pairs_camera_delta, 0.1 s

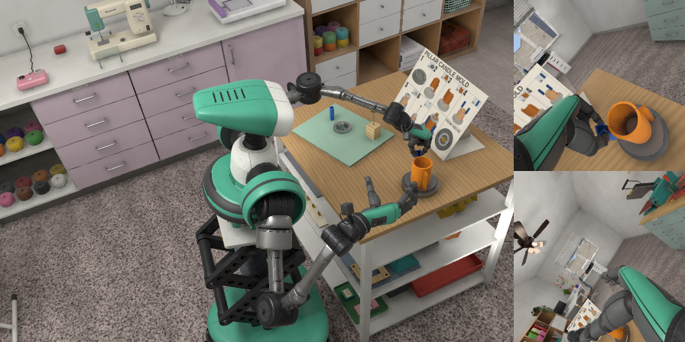R 350 33 1255, 29 -73 61, 95 14 -28, 96, tips 15 -12 123, 21 106 124, 4 106 125, -13 107 122, -28 104 102. L 606 -69 1792, 14 71 69, -99 16 3, 7, tips 16 -30 124, 16 -59 126, 7 -45 63, -10 -43 56, -22 -42 51. Base. Camera 1369, -14 -73 -67

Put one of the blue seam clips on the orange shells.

R: position x=+0 y=+0 z=+0 | L: position x=+1 y=+4 z=+3 grip=-7 thumb thumb_x=+2 thumb_y=-17 thumb_z=-5 index index_x=+2 index_y=+16 index_z=-6 middle middle_x=+0 middle_y=+0 middle_z=+1 ring ring_x=+0 ring_y=+1 ring_z=+0 little little_x=+0 little_y=+0 little_z=+0 | base forward=+0 left=+0 turn_left=+0.0
